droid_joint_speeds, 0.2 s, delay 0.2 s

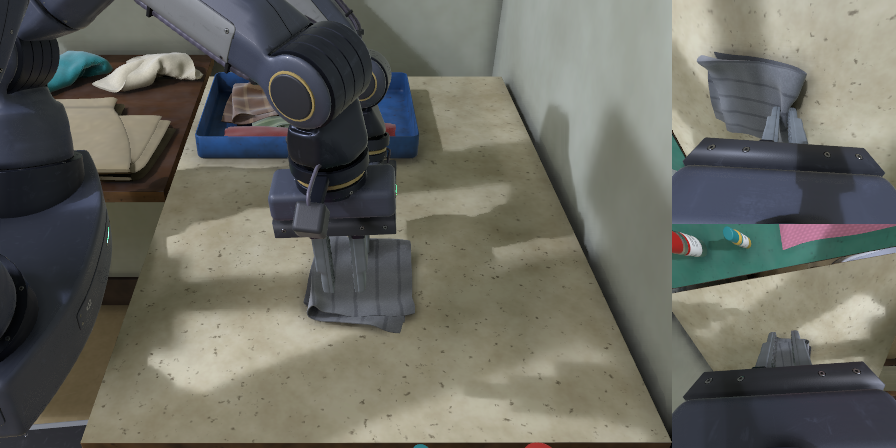R joints -59 59 -85 104 -130 -63 62, 466 -188 161, 11 4 -99, -98 18 -10, 20. L joints -14 55 -3 86 -4 41 5, 520 40 28, -2 -25 -97, 17 95 -25, 11. Torso joints 488. Base. Camera 399 -711 611, 9 80 -59, 99 -11 0

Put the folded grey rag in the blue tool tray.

[0.00, 0.00, 0.00, 0.00, 0.00, 0.00, 0.00, 0.82, 0.24, -0.07, 0.07, -0.02, 0.06, 0.07, -0.19, 0.93, 0.000, 0.000, 0.000, 0.00]
